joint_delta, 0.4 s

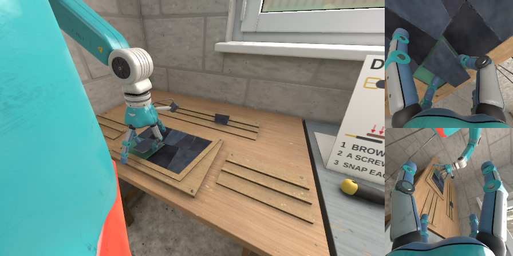R joints 19 27 -18 101 117 -85 2, 335 -90 206, -35 93 -7, 89 36 27, 126, tips 0 -73 123, 72 0 123, 0 72 123, -72 0 123. L joints 19 94 -63 133 -118 55 -9, 211 414 33, -5 -3 -100, 45 -89 0, 45, tips 0 28 123, 82 0 119, 0 -30 123, -81 0 119. Torso joints 467. Base. Head 54 34. Camera 128 71 312, 49 67 -57, 81 -59 0

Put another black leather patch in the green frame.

L497488497493484503507485t500494498i500500500m500510497r500500500 B500500500
